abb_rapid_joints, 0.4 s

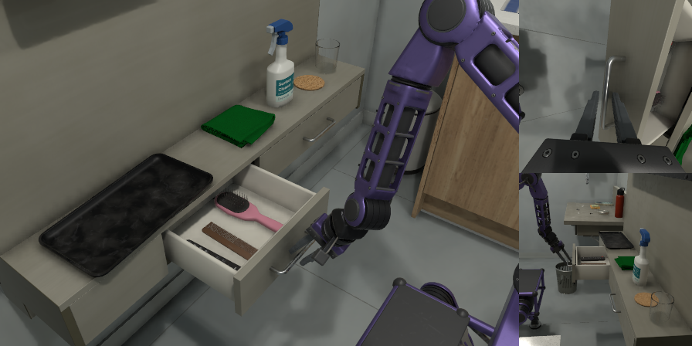R joints 26 58 29 130 24 -41 50, 481 18 42, 54 1 -84, 84 1 54, 24. Torso joints 26. Camera 128 635 828, 47 -63 -62, -80 -60 0
MoveAbsJ [26.3,58.3,29.4,130.0,23.5,-40.8,49.7], vmax, fine, tool0;
g_MoveTo 23.8;
Set_torso [26.3];

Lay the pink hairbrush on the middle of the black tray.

MoveAbsJ [27.0,49.3,29.7,136.5,25.2,-37.1,47.8], vmax, fine, tool0;
